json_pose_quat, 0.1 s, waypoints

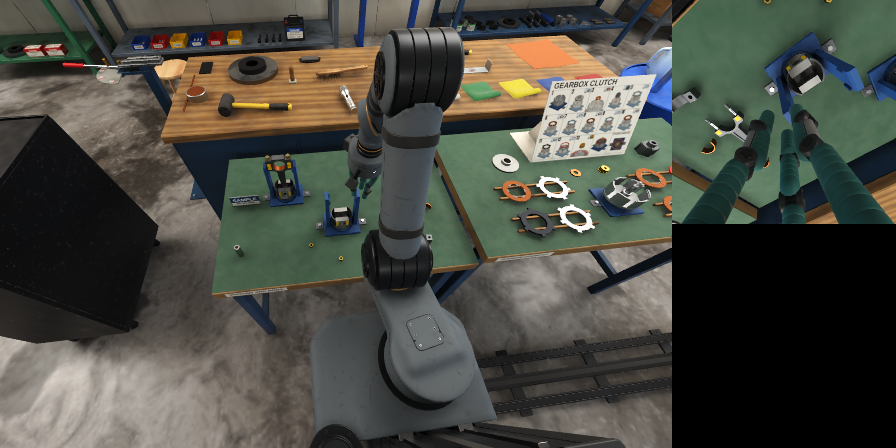R 540 22 220, 16 2 -99, -13 99 -1, 23. Camera 9 161 860, 55 -7 -83, -12 -99 0
{"arm": {"position": [0.540, 0.022, 0.220], "rotation": [0.082, -0.063, 0.995, 0.003], "gripper": 0.023}}

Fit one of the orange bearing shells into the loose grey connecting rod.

{"arm": {"position": [0.568, 0.002, 0.230], "rotation": [0.097, 0.000, 0.995, 0.006]}}
